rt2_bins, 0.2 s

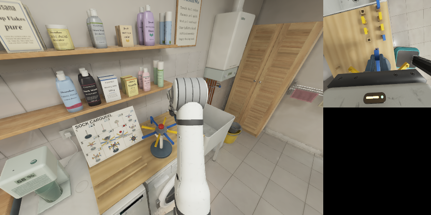R 582 -258 1129, 3 -21 -98, -99 -14 0, 13. Base. Camera 6 114 1658, 78 -34 -52, -40 -92 0

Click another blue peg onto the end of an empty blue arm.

0 128 128 120 128 128 128 254 128 128 128
